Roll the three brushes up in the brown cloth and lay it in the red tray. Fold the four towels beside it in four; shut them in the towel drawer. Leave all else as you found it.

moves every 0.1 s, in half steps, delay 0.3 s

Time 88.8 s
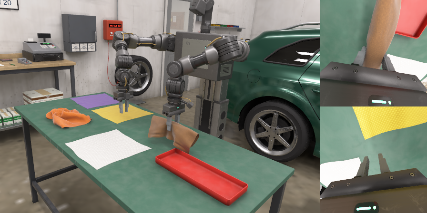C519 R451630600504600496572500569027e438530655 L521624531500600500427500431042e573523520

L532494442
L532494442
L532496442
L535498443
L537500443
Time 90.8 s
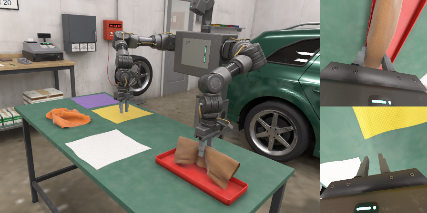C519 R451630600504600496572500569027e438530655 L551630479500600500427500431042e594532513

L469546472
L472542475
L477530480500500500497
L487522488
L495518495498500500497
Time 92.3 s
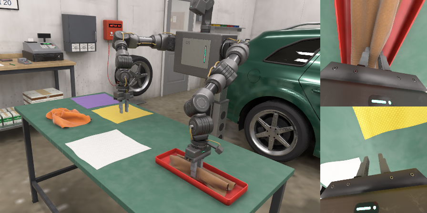C519 R451630600504600496572500569027e438530655 L542648470500600500427500432024e570553523

L505480505500500500526
L508464507
L508450509500500500505
L506444507
L504442507
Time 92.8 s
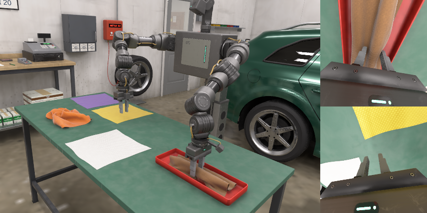C519 R451630600504600496572500569027e438530655 L543646471500600500427500432047e573550521

L499444506
L496446511500500500495
L492450520
L488454529500500500492
L481462537
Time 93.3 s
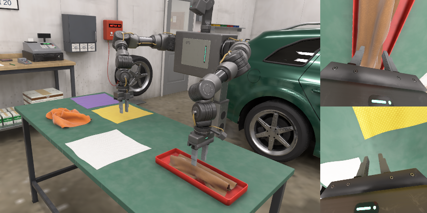C519 R451630600504600496572500569027e438530655 L544631473500600500427500432052e582536516

L481472535
L483482526
L491492516
hold
hold
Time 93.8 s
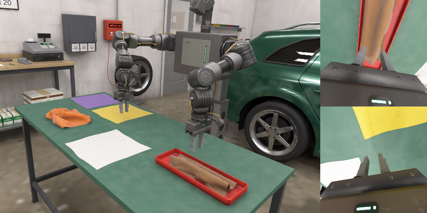C519 R451630600504600496572500569027e438530655 L540623479500600500427500432041e585530515

hold
R507500492498500500500
R515502483496500499504
R531502463493498497500
R542504446491498496503
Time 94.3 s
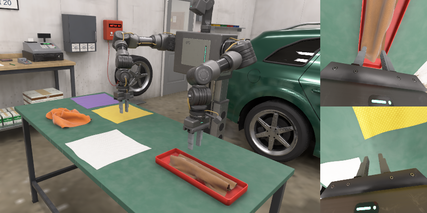C519 R451630600504600496572500569027e438530655 L539622481500600500427500432041e586529515

R556504429488498492500
R564504419486500491504e527518455
R569504413484500491500e532516450
R571504411484500491504
R571504411484498491500
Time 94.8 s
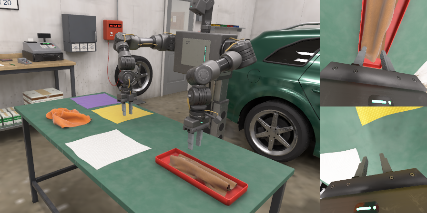C519 R459631590507599490572502570034e441533650 L539622481500600500427500432041e586529515

R571506411484498491503 L500500502
R569504413484498491500
R569504413484500491504
R569504413482500492500
R571504413482498492503e550524458
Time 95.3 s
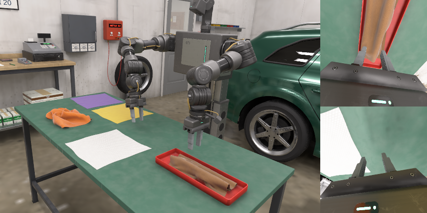C519 R476632569514597478571505570045e450538638 L539622481500600500427500432041e586529515

R569502413484498491500e556522457
R569502413484498491504e562524456
R569504413484500491500e568528455
R567504414484500491503
R561504423486500493500
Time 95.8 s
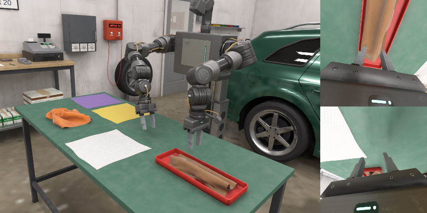C519 R492633547521591465571510570052e462545627 L539622481500600500427500432041e586530515

R551500434487500495500 L500498500
R539500453489498496500
R524500470
R510500488496500499500
R503500495
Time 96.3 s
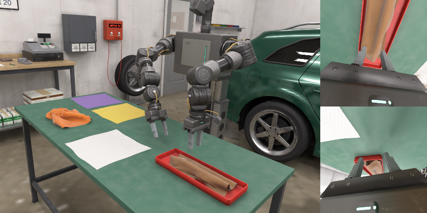C519 R508634528528585455571513569059e480552617 L539622481500600500427500432041e586530515

hold
hold
hold
R494498510502500500500 L497500507
R488496519504500501500 L493500516500500500503
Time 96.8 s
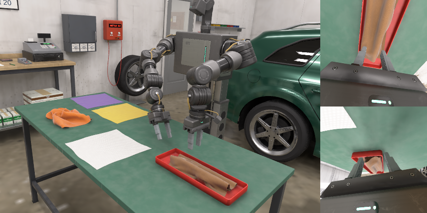C519 R511634524529583452571515569059e484553615 L539621481500600500427500432041e586529515

R477494536509500504500 L488500531502500502500
R466490552511502506500 L483502547503500503503
R454486573516502509500 L477502564505500503500
R447482585519502510503e433456531 L470504580505500505505
R443482594523500509500e437452532 L465504594505500505500
R439482597523500509500e440454535 L462504600505500505505
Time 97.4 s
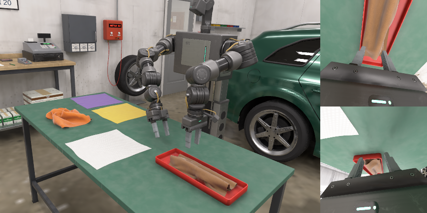C519 R506633531526587457572512569059e474549619 L537622488499600501427500432047e588530514

R439482597523502509500e444458537 L461504605507500505500
R441482597523502511500 L461504605508500507504
R441482597523502511500 L464506598508500507500
R442482592523502509500 L466504589505500505500
R448482583520500508500 L471504576505500503500
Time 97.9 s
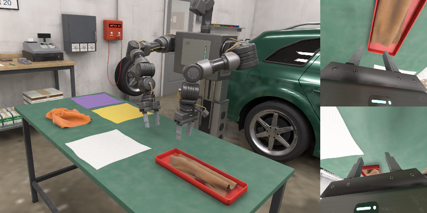C519 R492628554518594472572507569062e460539628 L528623511495600506427500432061e588531514

R456486571518500506500 L476502560505500503503
R470490549513500505500 L484500540
R482494530509502504500 L491500524
R493498514 L499502513
hold
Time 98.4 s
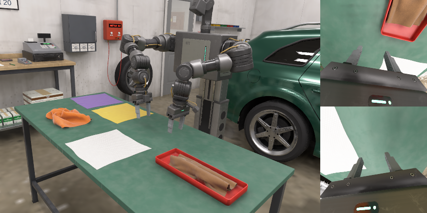C519 R481624572511598486572502570062e453533635 L522624528492599509427500431064e584534515

L500500500
hold
hold
B500500502
B500500507
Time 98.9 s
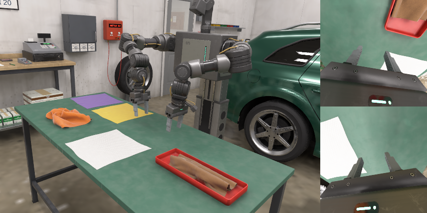C519 R479624576509599490572500569062e452532636 L521624531491599510427500431064e583534515

B500500515
B500500524
B500500532
R504500499 L504500499500500502500 B500500540
B500500547
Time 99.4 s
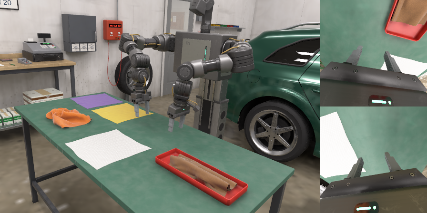C519 R481624573510599490570500571062e452532633 L524624530491599510429500429064e586534515

R504500499500498500500 B500500553
B500500559
B500500566
L502500500 B500500571
R502498500 B500500574
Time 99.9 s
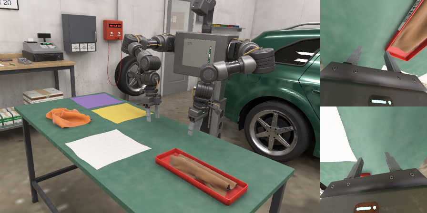C519 R500624557512599492555500583062e461532609 L551624522488599508444500417064e616535520

B500500578
B500500582
B500500583
B500500585
L500498502 B500500586
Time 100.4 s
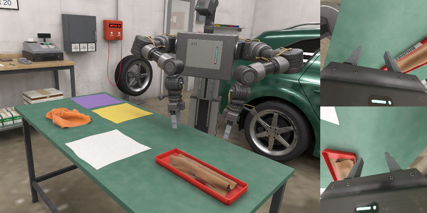C519 R533624539513599496530500595062e481532579 L592624520487599504469500405064e655535535

B500500586
B500500584
B500500582
B500500581
B500500576
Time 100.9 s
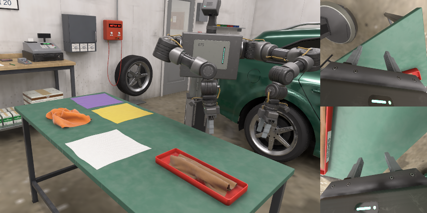C519 R570624531514599500502500600062e506532557 L632624529486599501496500400064e685535559

B500500573
B500500567
L498500500 B500500562
B500500555
B500500549
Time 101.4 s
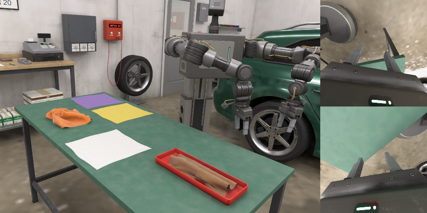C519 R612624535513599504472500596062e546532539 L671624552486599496527500404064e714535600

L498500498 B500500542
R498500498 B500500536
B500500527
B500500519
L498498498 B500500511
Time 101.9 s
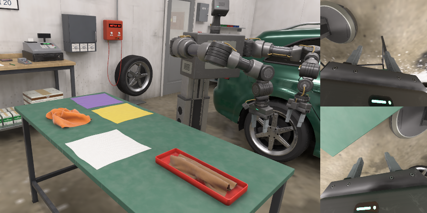C519 R632624542512599506457500590062e565532535 L688624568487599494542500409064e723535621

R496500499 L497498497 B501500504
B507500500
B517500499
L502502498 B528500500
B537500500
